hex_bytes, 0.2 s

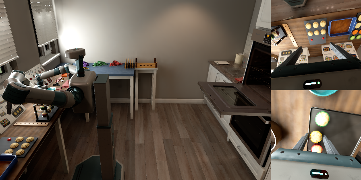R -1040 1021 1953, 0 100 -1, 100 0 -1, 68. L -863 701 1205, -33 94 0, 1 0 -100, 126. Base. Camera 1057, 0 42 91, 100 -1 0

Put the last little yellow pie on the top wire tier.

8067FD80F80080080078A800800800800800800035800800800
